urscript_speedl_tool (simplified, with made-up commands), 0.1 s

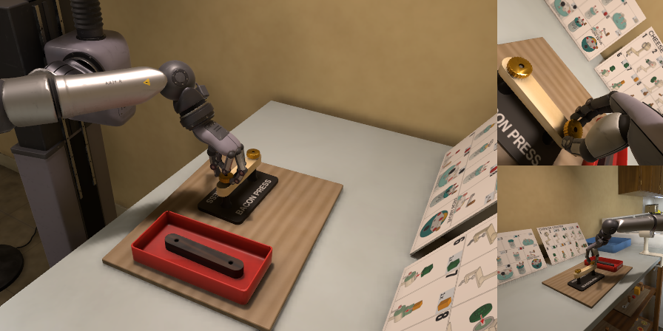R -32 465 684, -2 100 1, 90 2 -44, 22, tips 12 23 104, 20 57 106, 5 58 105, -8 36 47. Base. Camera 559, 1 54 84, 100 -3 0

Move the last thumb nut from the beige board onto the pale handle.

speedl(in_tool([0.000, 0.000, 0.000, 0.00, -0.04, 2.04]), a=5)
rq_move(232)
set_thumb([0.000, 0.000, 0.000])
set_index([0.000, 0.000, 0.000])
set_middle([0.000, 0.000, 0.000])
set_ring([0.000, 0.000, 0.000])
set_base([0.000, 0.000, 0.00])
